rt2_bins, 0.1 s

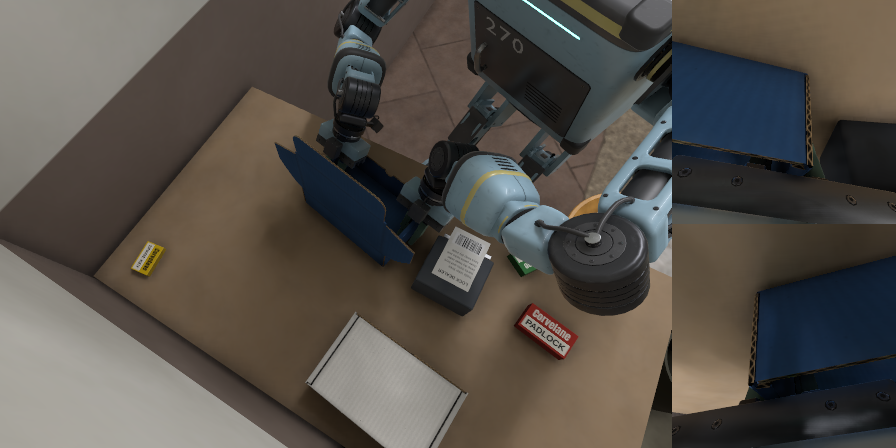R 460 -140 22, 46 8 -88, -18 98 0, 19. L 412 83 21, 45 9 -89, -19 98 0, 20. Base. Camera 694 264 818, -20 -34 -92, -81 59 -5

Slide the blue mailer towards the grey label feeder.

0 128 128 128 128 128 128 185 128 128 128 128 128 128 185 128 128 128
